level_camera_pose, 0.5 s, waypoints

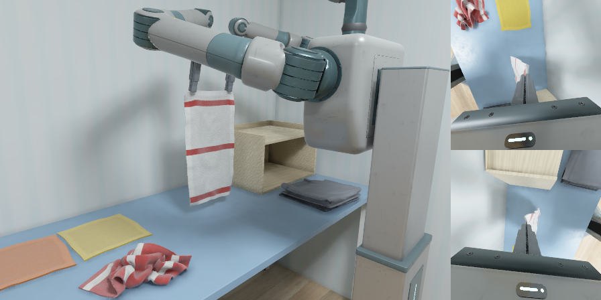R 15 35 1423, -15 98 15, 69 21 -69, 3. L -129 33 1278, -15 98 14, -69 -21 70, 2. Base. Camera 563, 0 22 98, 100 -1 0
R504509606485598515569521431003 L468508569485598514431479570002 B500500500

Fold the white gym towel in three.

R504509606485598515569521431002 L468508569485598514431479570001
